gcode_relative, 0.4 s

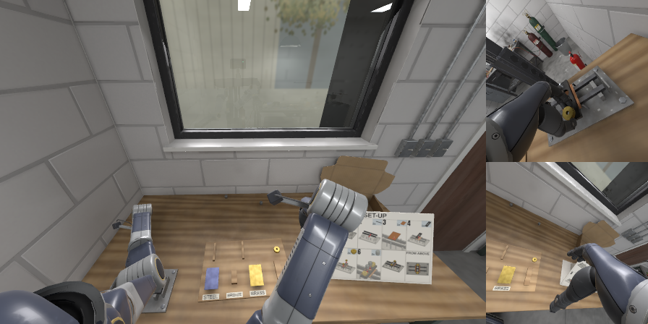R 466 -38 398, 0 0 -100, 100 0 0, 96, tips 15 -12 123, 21 106 124, 4 106 125, -13 107 122, -28 104 102. L 324 546 76, 0 -1 -100, 93 36 0, 26, tips 16 -26 125, 24 -65 126, 7 -68 125, -10 -41 66, -22 -40 59. Base. Camera 120 32 802, 82 27 -51, 31 -95 0

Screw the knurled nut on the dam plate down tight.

T1 G91 G1 X0.1 Y-0.4 Z0.0
T2 G91 G1 X0.3 Y0.5 Z-0.1 A0.4 B0.3 C-47.0 S8.0
T2 M100 (thumb) 0.7 -11.1 -2.8
T2 M100 (index) -0.7 2.6 -1.0
T2 M100 (middle) 0.0 4.5 -0.6
T2 M100 (ring) 0.0 0.0 -3.8
T2 M100 (little) 1.0 0.0 -3.4
